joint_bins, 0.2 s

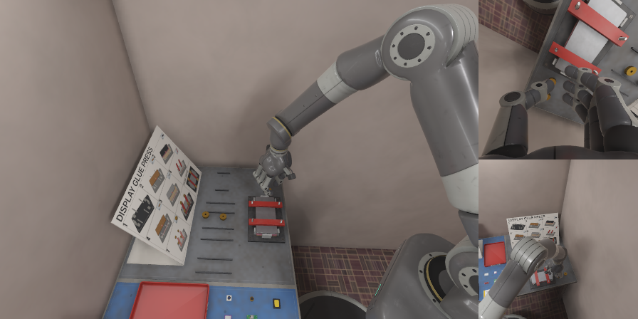R joints 16 41 5 106 -17 38 -83, 580 -104 104, 0 -1 -100, 38 93 0, 16, tips 0 -20 175, 30 20 178, 0 19 178, -30 20 177. Torso joints 842. Base. Camera 274 421 810, 49 -53 -70, -72 -70 3

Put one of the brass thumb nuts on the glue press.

124 143 116 102 142 140 164 60 128 125 129 128 130 128 128 130 128 128 130 128 128 128 128 128
